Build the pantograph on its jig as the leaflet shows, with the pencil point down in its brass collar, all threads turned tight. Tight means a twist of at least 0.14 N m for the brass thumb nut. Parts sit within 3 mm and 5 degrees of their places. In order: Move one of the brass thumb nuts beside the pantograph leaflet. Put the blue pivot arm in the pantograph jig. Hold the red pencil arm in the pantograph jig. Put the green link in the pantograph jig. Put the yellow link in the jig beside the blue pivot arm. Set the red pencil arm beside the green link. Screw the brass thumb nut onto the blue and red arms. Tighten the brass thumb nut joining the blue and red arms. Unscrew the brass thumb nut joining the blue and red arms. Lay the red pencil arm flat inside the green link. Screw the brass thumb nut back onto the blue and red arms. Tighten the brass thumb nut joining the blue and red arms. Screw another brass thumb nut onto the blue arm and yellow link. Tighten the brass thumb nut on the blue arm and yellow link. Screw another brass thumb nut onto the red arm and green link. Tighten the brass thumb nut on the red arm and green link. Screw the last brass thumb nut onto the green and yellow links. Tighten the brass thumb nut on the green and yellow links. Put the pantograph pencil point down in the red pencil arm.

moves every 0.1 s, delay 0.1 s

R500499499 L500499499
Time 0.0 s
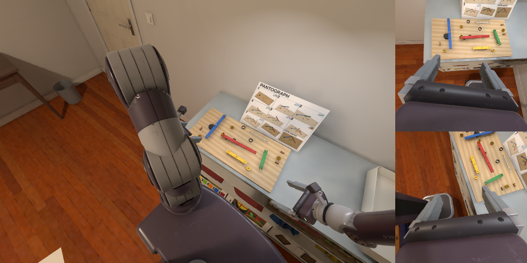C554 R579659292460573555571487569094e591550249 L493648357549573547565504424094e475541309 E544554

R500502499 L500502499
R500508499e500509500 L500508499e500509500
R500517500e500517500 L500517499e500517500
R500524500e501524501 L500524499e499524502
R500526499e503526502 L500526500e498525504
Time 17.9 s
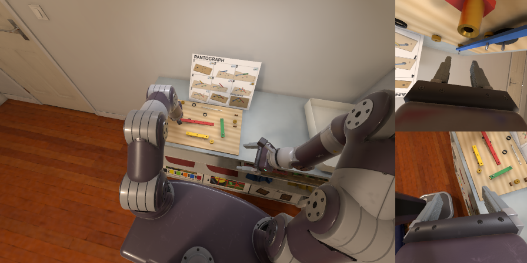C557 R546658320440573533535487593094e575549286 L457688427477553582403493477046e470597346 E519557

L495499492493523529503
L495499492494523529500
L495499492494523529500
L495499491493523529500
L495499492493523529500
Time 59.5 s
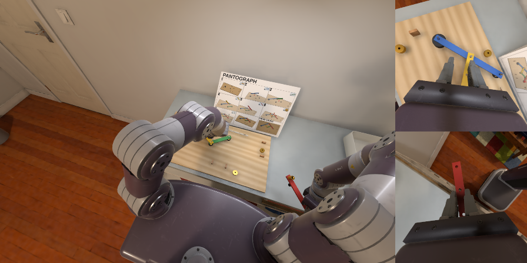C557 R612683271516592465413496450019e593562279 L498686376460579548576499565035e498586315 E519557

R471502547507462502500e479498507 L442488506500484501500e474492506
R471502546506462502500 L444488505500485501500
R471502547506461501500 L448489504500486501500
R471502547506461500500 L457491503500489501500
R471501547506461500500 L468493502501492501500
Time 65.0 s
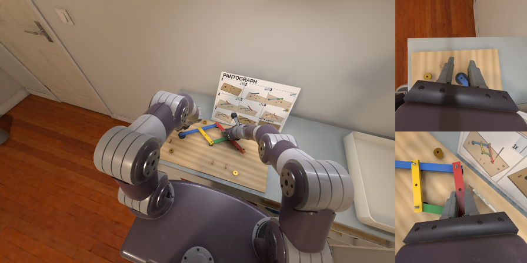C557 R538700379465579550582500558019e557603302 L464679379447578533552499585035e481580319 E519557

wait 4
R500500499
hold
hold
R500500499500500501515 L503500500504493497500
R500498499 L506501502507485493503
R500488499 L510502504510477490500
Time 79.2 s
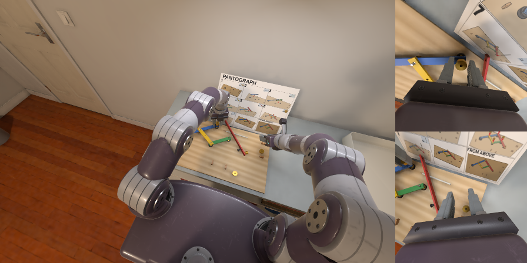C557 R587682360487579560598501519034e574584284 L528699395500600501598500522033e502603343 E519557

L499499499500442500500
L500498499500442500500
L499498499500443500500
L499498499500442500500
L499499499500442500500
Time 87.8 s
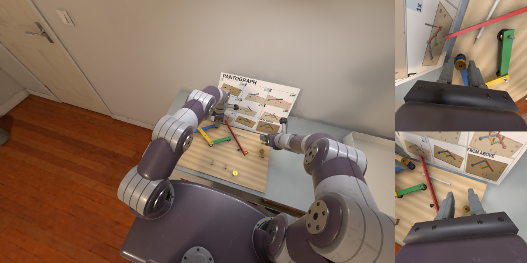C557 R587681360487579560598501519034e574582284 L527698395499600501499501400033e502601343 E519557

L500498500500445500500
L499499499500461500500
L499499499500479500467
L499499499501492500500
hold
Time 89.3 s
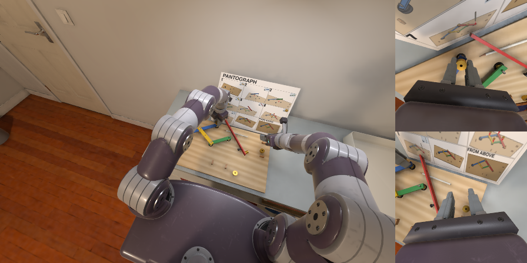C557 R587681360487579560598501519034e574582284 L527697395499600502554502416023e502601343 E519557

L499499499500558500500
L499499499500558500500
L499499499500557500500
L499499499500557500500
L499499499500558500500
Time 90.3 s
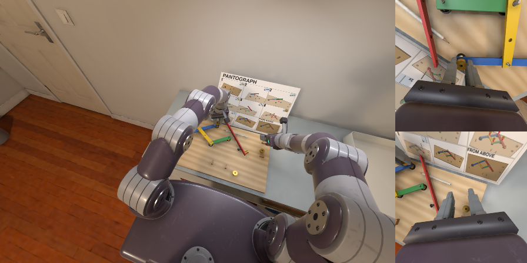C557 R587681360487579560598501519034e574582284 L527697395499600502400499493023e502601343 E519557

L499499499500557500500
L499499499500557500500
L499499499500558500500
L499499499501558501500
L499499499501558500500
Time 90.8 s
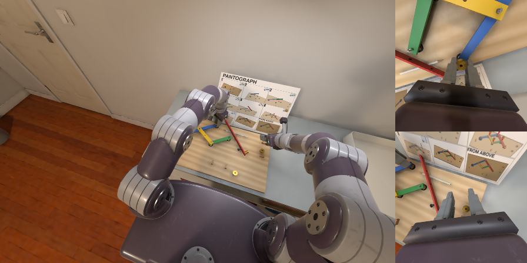C557 R587681360487579560598501519034e574582284 L527697395500600501444499583023e501601343 E519557

L499499499500558500500
L499499500500557501500
L499499500501557500500
L499499499501558500500
L499499499501558500500
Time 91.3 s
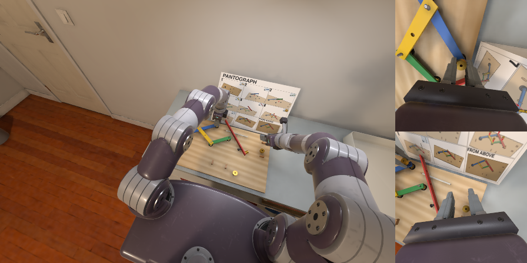C557 R587681360487579560598501519034e574582284 L527698395500600501543499590023e502601343 E519557

L499499499500558500500
L499499500500557500500
L499499500500554500500
L499499500501539500500
L499499499501521500510
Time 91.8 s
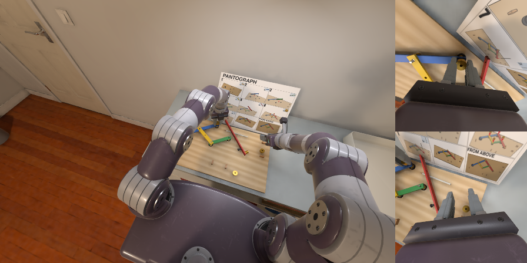C557 R587681360487579560598501519034e574582284 L527698395499600501600501510023e502601343 E519557

L499499499501508500500
hold
L500499499500500500500
L500499499500496500500
L499499499500477500500
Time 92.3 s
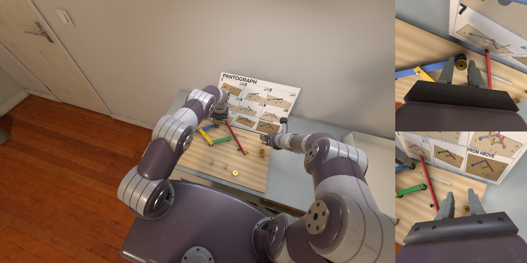C557 R587681360487579560598501519034e574582284 L527698395499600502600501490033e502601343 E519557

L499499499500456500500
L499499499500445500500
L499499499500442500500
L499499499500442500500
L500498499500442500500
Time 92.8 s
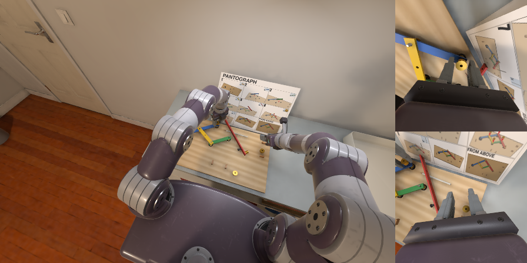C557 R587681360487579560598501519034e574582284 L527698395499600502580500559033e502601343 E519557

L500498499500442500500
L499499499500443500500
L499499499500443499500
L499499499500443499500
L499499499500442500500
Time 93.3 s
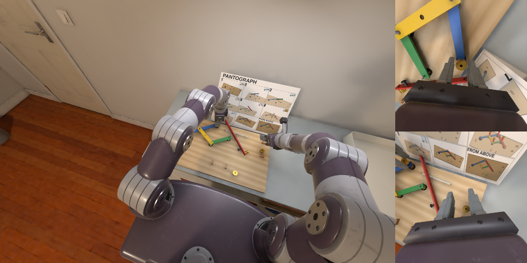C557 R587681360487579560598501519034e574582284 L527697395499600502489498599033e502601343 E519557

L499499499500442500500
L500499499500442500500
L500499499500443500500
L499499499500443500500
L499499499500443499500
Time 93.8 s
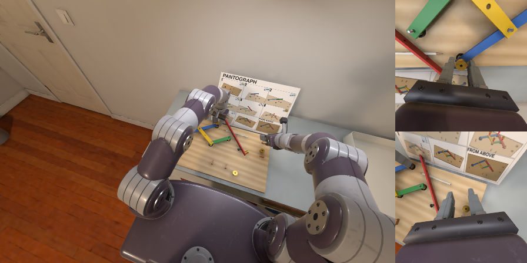C557 R587681360487579560598501519034e574582284 L527697395499600502409498541033e502601343 E519557

L499499499500442499500
L499499499500442499500
L499499499500442500500
L500499499500442500500
L500499499500443500500
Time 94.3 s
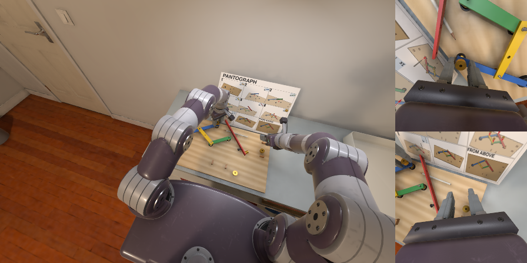C557 R587681360487579560598501519034e574582284 L527697395499600502419500441033e502601343 E519557

L499499499500443499500
L499499500500442499500
L499499500500442500500
L500499499500443500500
L500499499500446500500
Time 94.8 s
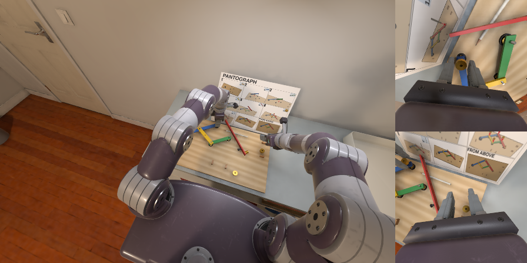C557 R587681360487579560598501519034e574582284 L527697396499600501510501400033e502601343 E519557

L499499499500461500500
L499499499500479500467
L499499499500492500500
hold
hold
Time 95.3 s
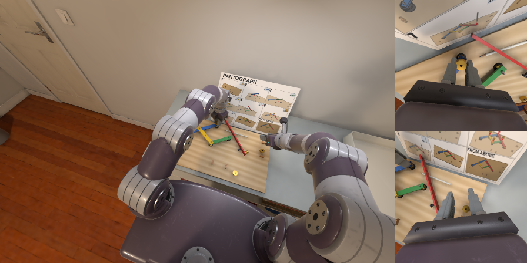C557 R587681360487579560598501519034e574582284 L527697395499600501564501423024e502601343 E519557

hold
hold
L499499499501523500500
L499499499501546500500
L499499499500557500500
L500499499500558500500
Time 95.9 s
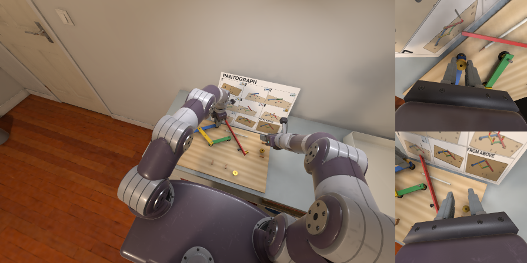C557 R587681360487579560598501519034e574582284 L527697395499600502526502404023e502600343 E519557

L500499499500558500500
L499499499500557500500
L499499499500557500500
L499499499500558500500
L500499499500558500500
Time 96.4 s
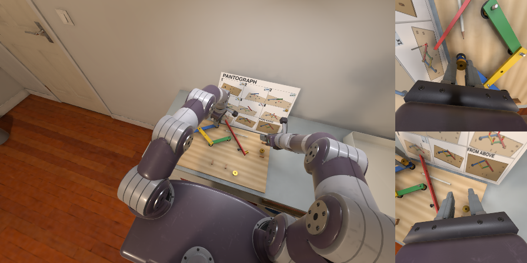C557 R587681360487579560598501519034e574582284 L527697395499600502430501429023e502601343 E519557

L500499500500558500500
L499499500500558500500
L499499499500557500500
L499499499500557500500
L499499499500558500500
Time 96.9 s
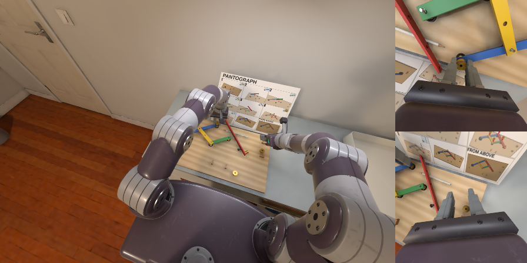C557 R587681360487579560598501519034e574582284 L527698395499600502403499524023e502601343 E519557

L499499499500558500500
L499499499500558500500
L499499499500558500500
L499499499500557500500
L499499499500557500500
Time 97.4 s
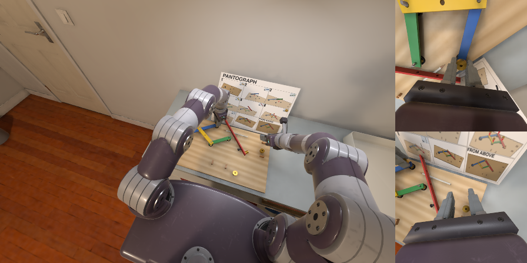C557 R587681360487579560598501519034e574582284 L527698395499600501472498596023e502601343 E519557

L499499499500558500500
L499499499501558500500
L499499499501558500500
L499499499500557500500
L499499499500558500500
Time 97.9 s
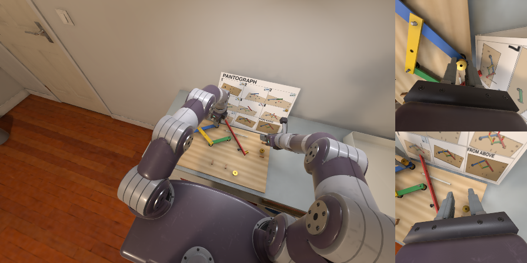C557 R587681360487579560598501519034e574582284 L527698395499600502569499572023e502600343 E519557

L499499500500558500500
L499499499500554500500
L499499499501538500500
L500499499501521500510
L500499499500509500500
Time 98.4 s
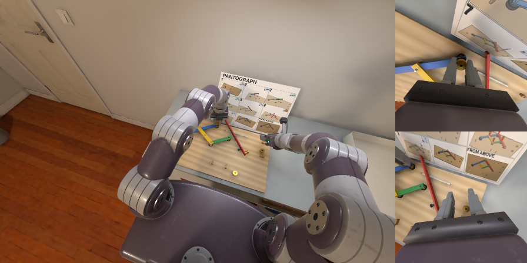C557 R587681360487579560598501519034e574582284 L527698395499600502600501495023e502600343 E519557

hold
hold
L499499499500496500500
L499499499500478500500
L499499499500459500500
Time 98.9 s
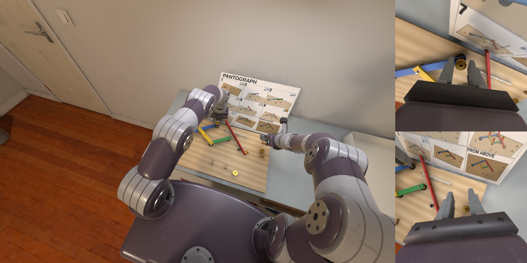C557 R587681360487579560598501519034e574582284 L527698395499600501600501495033e502601343 E519557

L499499499500449500500
L499499499500447500500
L499499499500446500500
L499498499500447500500
L500498499500447500500
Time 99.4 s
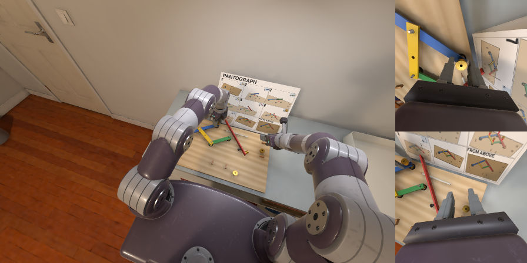C557 R587681360487579560598501519034e574582284 L527698395499600502564499576033e502601343 E519557

L500499499500447500500
L499499499500447500500
L499499499500447500500
L499499499500447500500
L499499499500447500500
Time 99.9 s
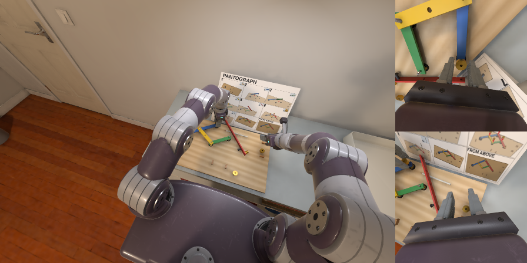C557 R587681360487579560598501519034e574582284 L527697395499600502474498597033e502600343 E519557

L499499499500447499500
L500499499500447499500
L500499499500447500500
L499499500500447500500
L499499499500447500500
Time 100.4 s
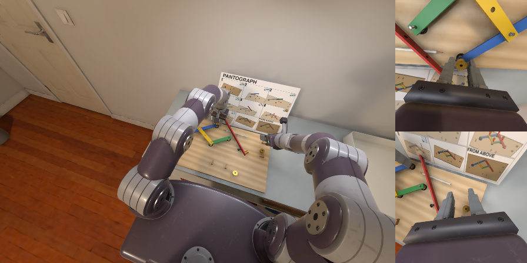C557 R587681360487579560598501519034e574582284 L527697395499600502406498534033e502600343 E519557

L499499499500447499500
L500499499500447499500
L499499499500449500500
L499499499500464500500
L499499499500480500467
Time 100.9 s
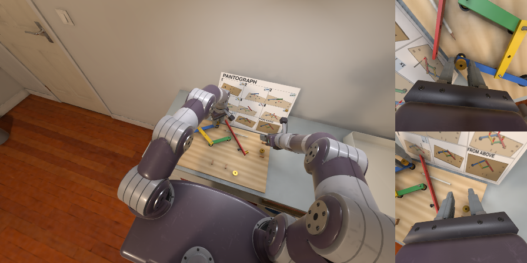C557 R587681360487579560598501519034e574582284 L527697395499600502416500445033e502600343 E519557

hold
L500499499500498500500
hold
hold
hold
L499499499500522500500
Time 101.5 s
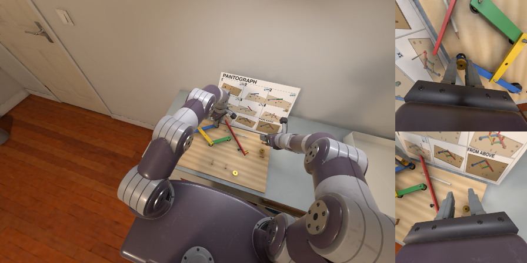C557 R587681360487579560598501519034e574582284 L527697395499600502423500436023e502600343 E519557

L499499499500544500500
L499499499500554500500
L499499499500554500500
L499499499500554500500
L499499499500554500500
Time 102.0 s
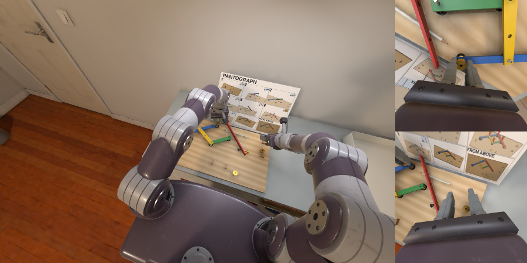C557 R587681360487579560598501519034e574582284 L527697395499600502400499501023e502600343 E519557

L499499500500555500500
L499499500500555500500
L499499499500555500500
L499499499501555500500
L499499499501554500500
